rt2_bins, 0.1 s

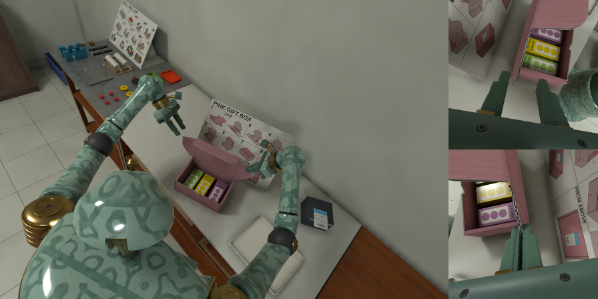R 623 -153 191, 0 59 -80, 100 -2 -1, 2. L 629 182 232, -4 -66 -75, -100 -1 6, 36. Base. Camera 9 -158 981, 63 13 -76, 39 -90 17

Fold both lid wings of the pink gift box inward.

0 128 128 128 128 128 128 255 128 128 129 130 127 127 171 128 128 128
